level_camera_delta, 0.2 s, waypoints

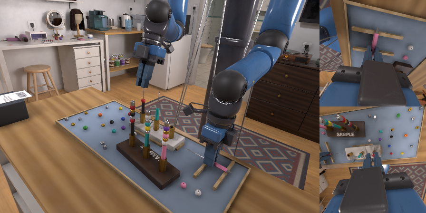R -41 221 602, -17 96 -24, -81 0 58, 11. L 172 370 424, 0 100 0, -64 0 -76, 10. Base. Camera 404, 3 45 89, 100 -7 0

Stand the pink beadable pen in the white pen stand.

R500515500500499500498 L500500500500500500498 B501500500
